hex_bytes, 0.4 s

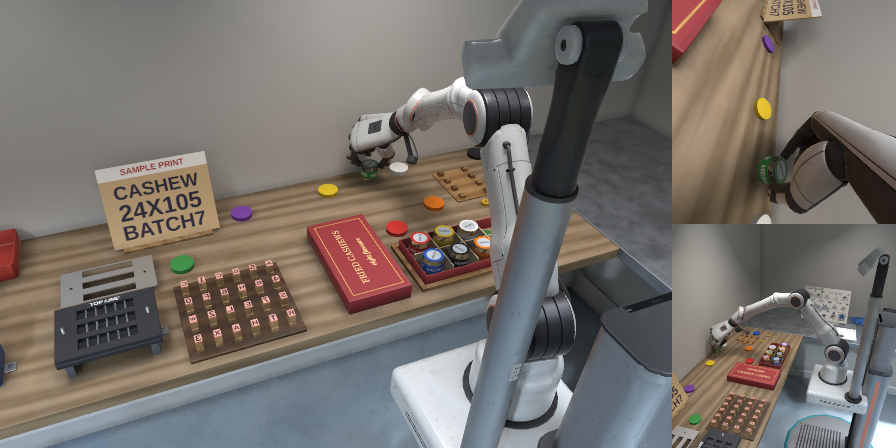R 102 855 1403, 8 86 50, -99 0 16, 27, tips 21 33 177, 21 100 179, 9 62 105, -14 58 93, -30 55 84. Camera 914, 0 61 79, 100 -1 0

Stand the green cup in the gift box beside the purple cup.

77C76F66680F802817EB780B8567EA80F7AE7EB7FD7FF79E8027FD7B680D81A7C7
